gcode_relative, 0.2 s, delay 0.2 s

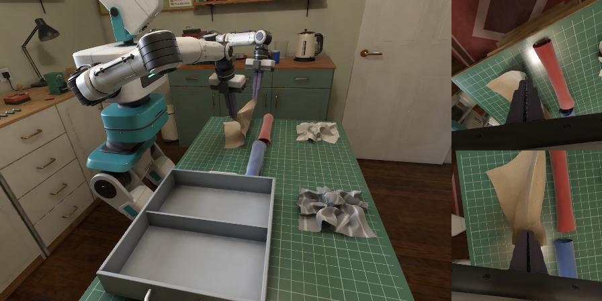R 443 32 133, 8 26 -96, 95 -32 -1, 2. L 521 256 133, -10 -26 -96, 93 -37 0, 2. Base. Camera 589 -904 508, -17 85 -50, 98 17 -5

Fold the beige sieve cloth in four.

T1 G91 G1 X0.0 Y0.0 Z0.0 A0.0 B0.0 C0.0 S3.5
T2 G91 G1 X-0.3 Y0.4 Z0.0 A0.0 B0.0 C0.0 S3.6
